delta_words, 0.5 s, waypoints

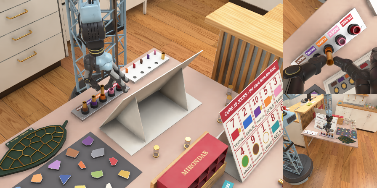R -143 1038 1175, 7 100 0, 100 -7 7, 12, tips 0 -19 176, 30 103 173, 0 16 177, -30 95 176. Base. Camera 1982, 1 68 74, 100 -2 0

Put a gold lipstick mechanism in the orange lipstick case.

R left 1 down 9 tipaway 0 close 12t500507498i500505497m500490496r500500500
